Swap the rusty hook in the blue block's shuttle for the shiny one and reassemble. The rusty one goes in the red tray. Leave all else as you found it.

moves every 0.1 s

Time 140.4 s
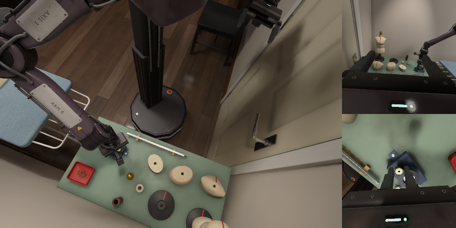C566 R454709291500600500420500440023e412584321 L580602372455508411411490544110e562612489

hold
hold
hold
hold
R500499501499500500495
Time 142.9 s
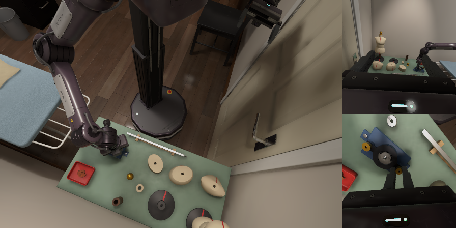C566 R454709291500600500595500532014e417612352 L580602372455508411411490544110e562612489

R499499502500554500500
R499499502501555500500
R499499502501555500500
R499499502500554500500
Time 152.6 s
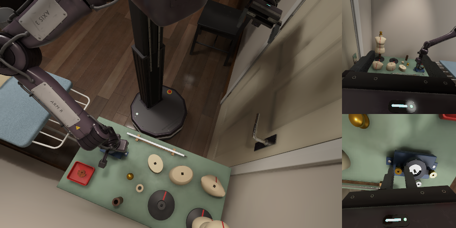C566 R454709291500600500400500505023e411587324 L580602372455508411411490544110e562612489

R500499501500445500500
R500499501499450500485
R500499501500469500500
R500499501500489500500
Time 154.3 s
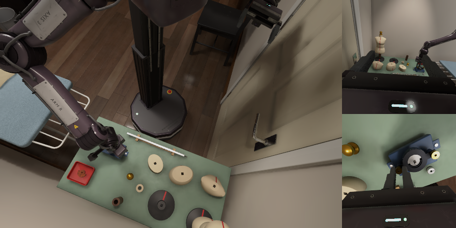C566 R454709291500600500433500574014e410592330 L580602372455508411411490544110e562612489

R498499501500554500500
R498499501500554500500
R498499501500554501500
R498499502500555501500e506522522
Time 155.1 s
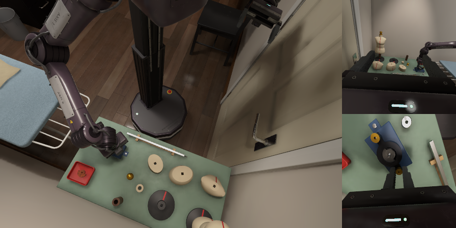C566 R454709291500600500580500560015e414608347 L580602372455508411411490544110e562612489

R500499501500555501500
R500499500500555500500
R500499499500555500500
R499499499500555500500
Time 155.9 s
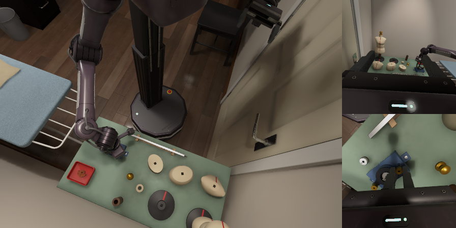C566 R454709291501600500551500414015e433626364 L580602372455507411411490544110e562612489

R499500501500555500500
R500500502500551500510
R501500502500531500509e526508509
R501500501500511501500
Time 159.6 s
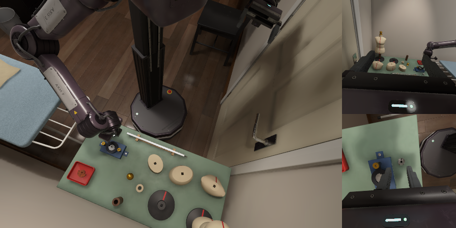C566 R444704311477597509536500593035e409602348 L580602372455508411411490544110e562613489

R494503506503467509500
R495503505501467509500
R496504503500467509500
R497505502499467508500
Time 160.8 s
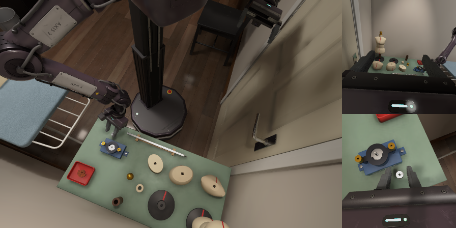C566 R441711311467582453418500557035e413590323 L580602372455508411411490544110e562613489

R501509500496484502500
R501504501498492501500
hold
hold
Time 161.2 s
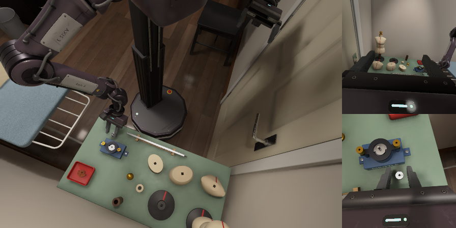C566 R441713311473579445410500544035e416594323 L580602372455508411411490544110e562613489

hold
R500507502500500500497
R501513502
R500513501
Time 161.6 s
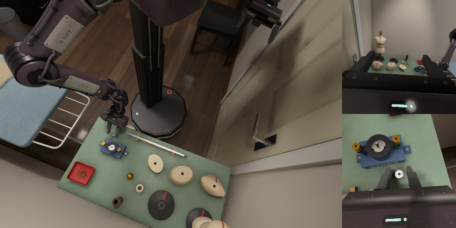C566 R442717311473579445410500544032e417597324 L580602372455508411411490544110e562613489

R500509501
R500504501
R500501501
hold
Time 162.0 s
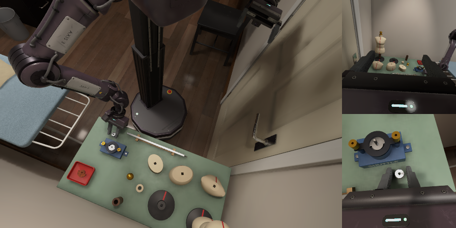C566 R442719311473579445410500544032e418598325 L580602372455508411411490544110e562613489

R500500501500501500485
hold
hold
hold
R499500501500499499493
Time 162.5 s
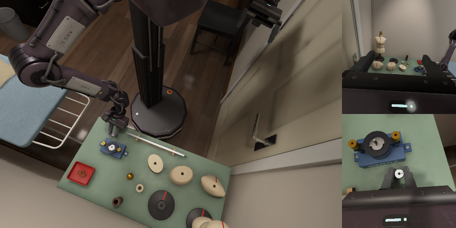C566 R442719311472579446411499545022e418598325 L580602372455507411411490544110e562613489

R499500501500499500504
R500500501500500500500
R500500501
hold
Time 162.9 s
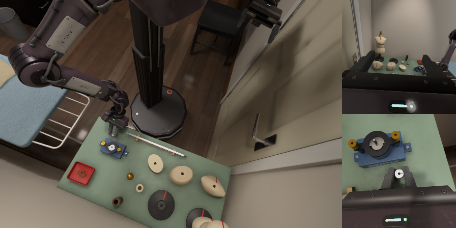C566 R442719311473579445411500545022e418598325 L580602372455507411411490544110e562613489

hold
hold
R500487500500499500500
R500473499500498500500
R500462493500497500500
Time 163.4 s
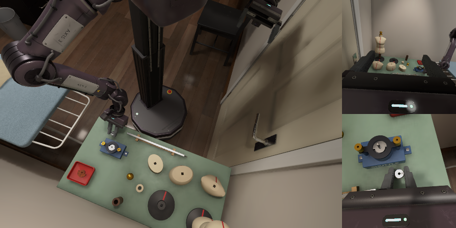C566 R442713311474579445410500543022e416594323 L580602372455507411411490544110e562613489

R501458486500496500500
R502467477500496500500
R503482469499496500500
R503494467500497500500
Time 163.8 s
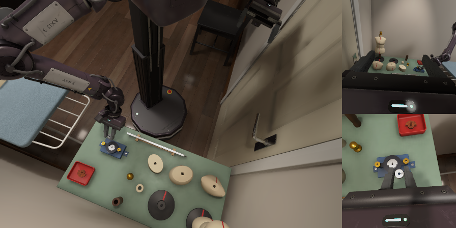C566 R443700301477579444407500538022e413580318 L580602372455507411411490544110e562613489

R502502471500497500500
R501507482
R501510495
R500506500
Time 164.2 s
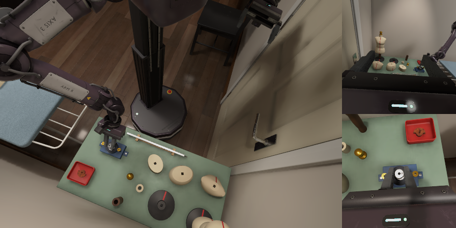C566 R444702293478579443406500535022e413580318 L580602372455508411411490544110e562613489

hold
R500500502
hold
hold
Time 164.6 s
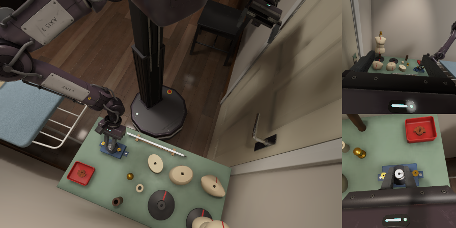C566 R444703293478579443406500535022e414581318 L580602372455508411411490544110e562613489

R500501501
R501503501
R501504502
R500504502
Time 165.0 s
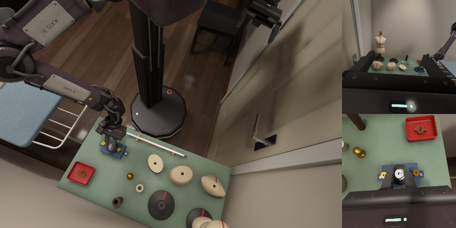C566 R444705293478579443406500535022e414582318 L580602372455508411411490544110e562613489

R499504501
R500504501
R500504501
R500504501
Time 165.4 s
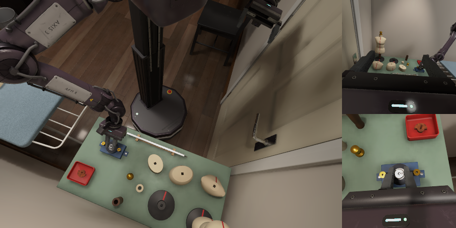C566 R444707293478579443406500535022e414584318 L580602372455508411411490544110e562613489

R500504501
R500503501
R500502501
hold
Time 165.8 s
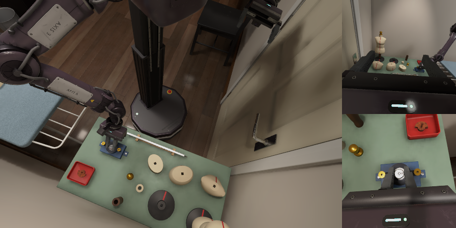C566 R444708293478579443406500535022e415586319 L580602372455508411411490544110e562613489

hold
R500499501500500500511
hold
hold
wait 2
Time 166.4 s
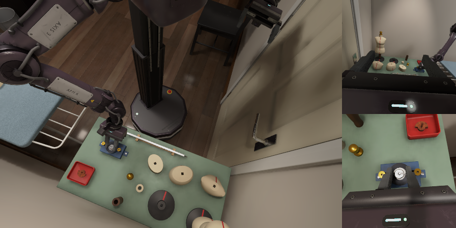C566 R444708293478579443406500535033e415586319 L580602372455508411411490544110e562613489

hold
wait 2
R499490501
R500480502
R500468502499500500500
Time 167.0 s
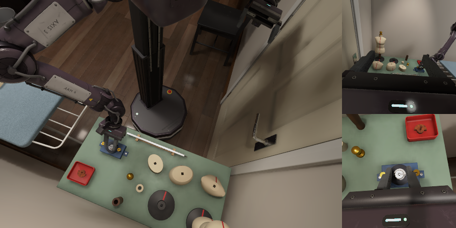C566 R444704293478579443406500535033e414582318 L580602372455508411411490544110e562613489

R500459502498500501537
R501454504498500501500
R502454507
R504465511498500501500
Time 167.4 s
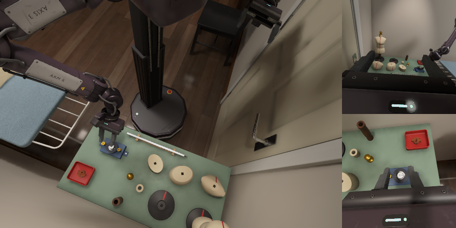C566 R445685294478578442406500535049e411566316 L580602372455507411411490544110e562613489

R506479515
R507492517
R506501517499500500500
R503503511
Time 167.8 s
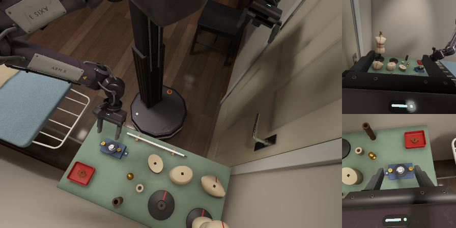C566 R448680301477577440406500535070e411570317 L580602372455507411411490544110e562613489

hold
hold
hold
hold
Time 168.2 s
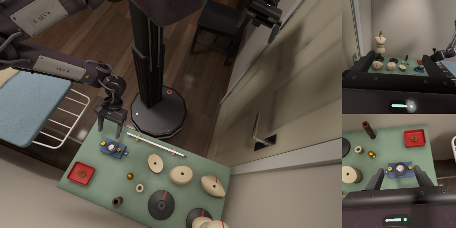C566 R448681302477577440406500535070e411572317 L580602372455508411411490544110e562613489

hold
hold
hold
hold
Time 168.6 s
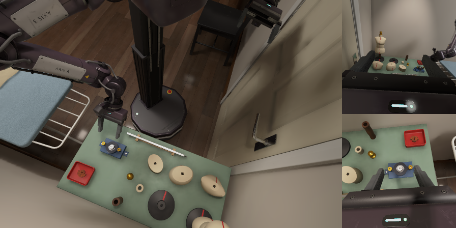C566 R448681302477577440406500535070e411572317 L580602372455508411411490544110e562613489

hold
hold
hold
hold
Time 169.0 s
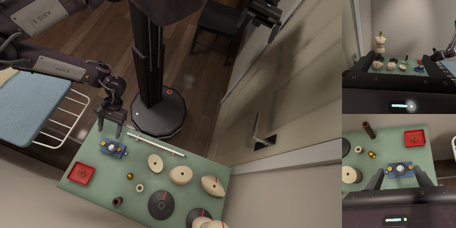C566 R448681302477577440406500535070e411572317 L580602372455508411411490544110e562613489

done
